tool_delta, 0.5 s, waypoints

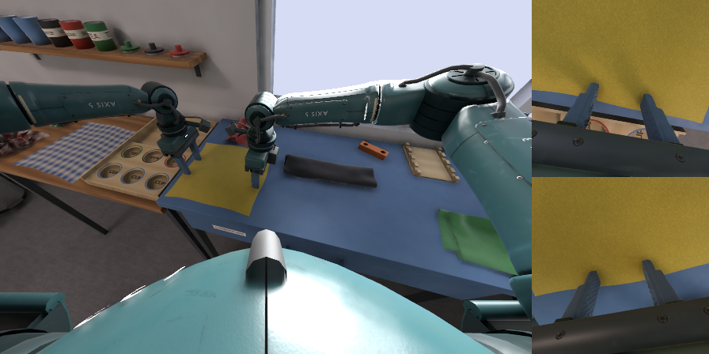R -21 395 349, -7 100 2, 25 0 97, 56. L -234 396 403, 6 100 -2, -26 -1 -97, 56. Base. Head 0 49. Camera 1210, 0 75 66, 100 0 0

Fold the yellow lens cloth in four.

R500500506500500501500 L500500504500500500501 B500500500
